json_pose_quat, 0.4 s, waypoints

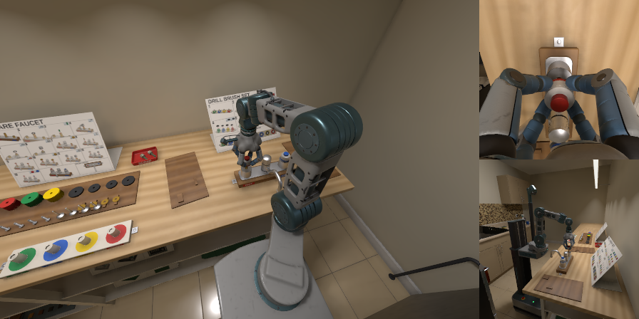R 488 -27 141, 0 0 -100, 72 -70 0, 34, tips 0 -26 156, 26 0 157, 0 27 157, -26 0 157. Base. Head -16 47. Camera 17 141 683, 65 -19 -73, -28 -96 0
{"arm": {"position": [0.488, -0.027, 0.141], "rotation": [0.000, 0.921, 0.389, 0.002], "gripper": 0.034, "thumb": [0.000, -0.026, 0.156], "index": [0.026, 0.000, 0.157], "middle": [0.000, 0.027, 0.157], "ring": [-0.026, 0.000, 0.157]}, "base": [0.000, 0.000, 0.000], "head": [-0.279, 0.821]}

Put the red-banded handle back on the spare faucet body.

{"arm": {"position": [0.488, -0.027, 0.137], "rotation": [0.001, 0.921, 0.389, 0.001], "gripper": 0.019, "thumb": [0.000, -0.004, 0.145], "index": [-0.010, 0.000, 0.134], "middle": [0.000, -0.009, 0.135], "ring": [0.010, 0.000, 0.134]}, "head": [-0.277, 0.820]}
